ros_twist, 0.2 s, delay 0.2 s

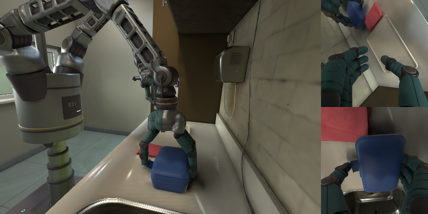R 834 -241 52, 7 0 -100, 100 -4 7, 172, tips 0 -100 233, 37 98 235, 0 100 235, -37 102 235. L 677 188 239, 52 -43 -74, -56 48 -68, 45, tips 0 38 232, 37 -35 234, 0 -35 234, -37 -35 234. Camera 907 -775 409, -20 95 -22, 98 21 4

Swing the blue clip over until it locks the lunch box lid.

right_twist: {linear: {x: 0.008, y: 0.004, z: 0.021}, angular: {x: 0.04, y: 0.20, z: 0.01}}
right_gripper: {position: 0.153}
right_thumb: {thumb_x: 0.000, thumb_y: 0.005, thumb_z: -0.001}
right_index: {index_x: 0.000, index_y: 0.000, index_z: 0.000}
right_middle: {middle_x: 0.000, middle_y: -0.009, middle_z: -0.001}
right_ring: {ring_x: 0.000, ring_y: -0.007, ring_z: 0.003}
left_twist: {linear: {x: 0.000, y: 0.000, z: 0.000}, angular: {x: 0.00, y: 0.00, z: 0.00}}
left_gripper: {position: 0.045}
left_thumb: {thumb_x: 0.000, thumb_y: 0.000, thumb_z: 0.000}
left_index: {index_x: 0.000, index_y: 0.000, index_z: 0.000}
left_middle: {middle_x: 0.000, middle_y: 0.000, middle_z: 0.000}
left_ring: {ring_x: 0.000, ring_y: 0.000, ring_z: 0.000}
